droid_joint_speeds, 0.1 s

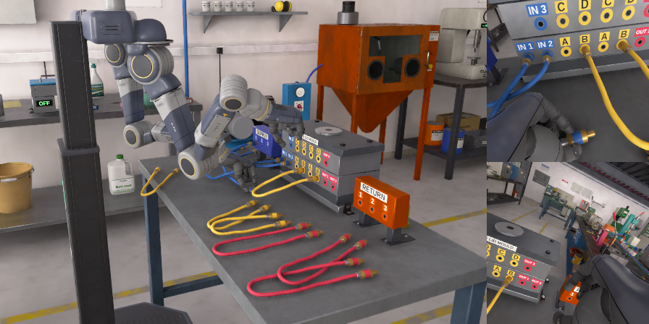R joints 40 29 29 111 44 -107 -31, 397 -448 1106, 37 20 -91, 92 -16 35, 20, tips 15 23 124, 16 71 126, 6 44 74, -10 40 66, -21 39 59. L joints -49 13 -10 80 -29 -57 89, 405 -171 865, 10 -49 -87, -98 -20 0, 5, tips 17 -32 125, 16 -60 126, 7 -44 74, -10 -41 65, -21 -39 59. Torso joints 679. Base. Camera -231 -1541 1445, 39 87 -31, 91 -41 0

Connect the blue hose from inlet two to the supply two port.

[-0.01, 0.00, 0.00, 0.01, 0.00, 0.00, 0.01, 0.80, 0.000, 0.000, 0.000, 0.000, 0.000, 0.000, 0.000, 0.000, 0.000, 0.000, 0.000, 0.000, 0.000, 0.000, 0.000, 0.00, 0.00, 0.00, 0.01, 0.00, 0.00, 0.00, 1.00, 0.002, -0.024, -0.023, 0.005, 0.025, -0.015, 0.000, 0.000, 0.000, 0.000, 0.000, 0.000, 0.009, 0.000, -0.014, 0.000, 0.000, 0.000, 0.00]
